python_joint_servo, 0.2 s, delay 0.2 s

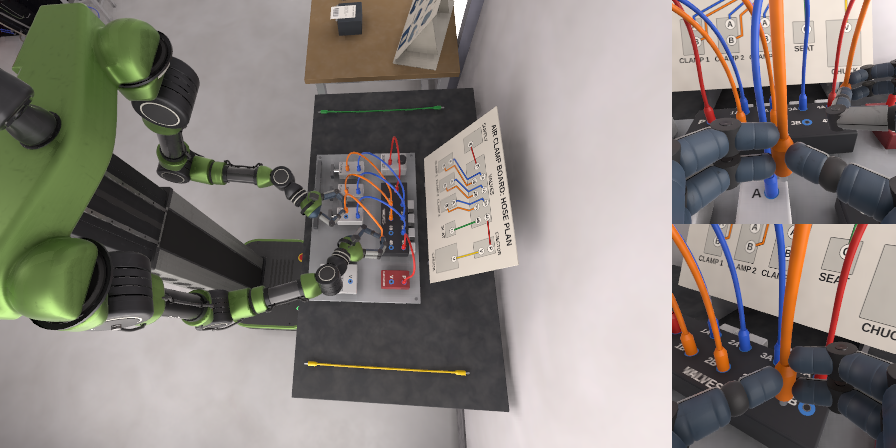R joints -18 -5 93 69 -52 15, 570 43 948, 86 43 -26, 48 -87 15, 4, tips 0 -9 127, 12 11 131, -12 12 132. L joints -3 -34 117 76 -42 9, 451 128 974, 97 -7 -23, -10 -99 -12, 4, tips 0 9 127, 12 -12 131, -12 -12 132. Torso joints 700. Base. Camera 553 -288 2014, -12 33 -94, 99 5 -11
right.servo_j([-0.310, -0.084, 1.624, 1.211, -0.907, 0.258])
right.gripper.move(0.004)
right.move_thumb(0.000, -0.009, 0.127)
right.move_index(0.012, 0.011, 0.131)
right.move_middle(-0.012, 0.012, 0.132)
left.servo_j([-0.049, -0.586, 2.043, 1.324, -0.739, 0.166])
left.gripper.move(0.004)
left.move_thumb(0.000, 0.009, 0.127)
left.move_index(0.012, -0.012, 0.131)
left.move_middle(-0.012, -0.012, 0.132)
torso.move(0.700)
base.move(0.000, 0.000, 0.000)

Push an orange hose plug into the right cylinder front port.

right.servo_j([-0.324, 0.071, 1.391, 1.304, -0.972, 0.109])
right.gripper.move(0.000)
right.move_thumb(0.000, 0.001, 0.120)
right.move_index(0.012, 0.001, 0.125)
right.move_middle(-0.012, 0.000, 0.124)
left.servo_j([-0.070, -0.587, 1.902, 1.497, -0.625, -0.043])
left.gripper.move(0.000)
left.move_thumb(0.000, 0.002, 0.123)
left.move_index(0.012, -0.004, 0.127)
left.move_middle(-0.012, -0.003, 0.127)
